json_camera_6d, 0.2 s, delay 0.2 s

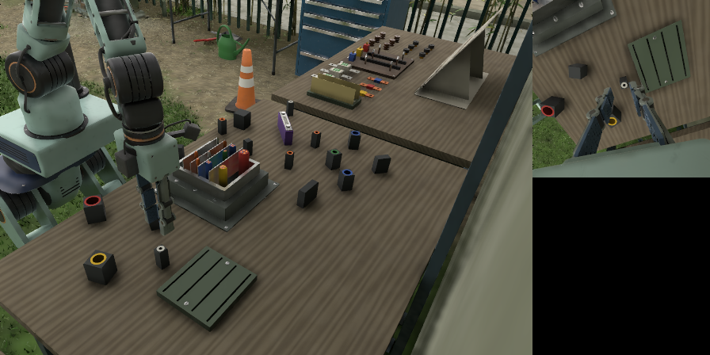R -203 75 775, -4 79 61, 74 43 -51, 35. Base. Camera 660, 5 -80 -60
{"arm": {"position": [-0.203, 0.075, 0.775], "rotation": [0.668, -0.434, 0.605, 0.744, 0.428, -0.513], "gripper": 0.035}, "base": [0.000, 0.000, 0.000]}

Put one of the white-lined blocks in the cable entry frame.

{"arm": {"position": [-0.206, 0.105, 0.784], "rotation": [0.676, -0.420, 0.606, 0.736, 0.429, -0.524], "gripper": 0.035}, "base": [0.000, 0.000, 0.000]}
